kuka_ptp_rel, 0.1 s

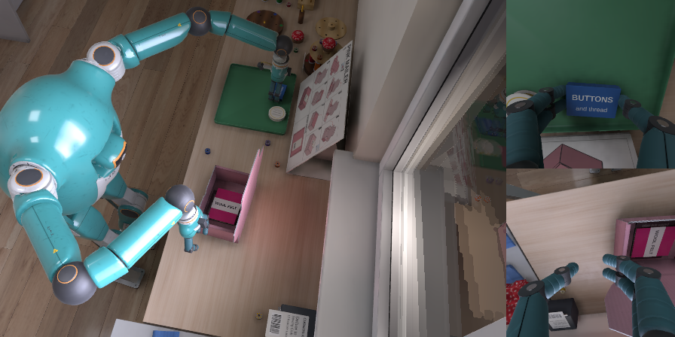R joints 108 71 -76 112 95 -85 -23, 487 -188 977, 13 0 -99, 3 100 1, 34, tips 0 -26 145, 12 25 147, -12 25 146. L joints 97 73 -101 51 115 -71 -99, 571 526 842, 0 0 -100, 4 100 0, 72, tips 0 47 145, 12 -41 146, -12 -41 146. Torso joints 434. Base. Camera 725 -656 2234, -10 50 -86, 97 24 3

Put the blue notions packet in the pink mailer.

R: GRIP(34.4)
L: PTP_REL {A1 0.92, A2 0.55, A3 0.31, A4 0.32, A5 -0.41, A6 -1.13, A7 0.18}
L: GRIP(55.6)
L: SET_middle({middle_x 0.0, middle_y 0.9, middle_z 0.0})
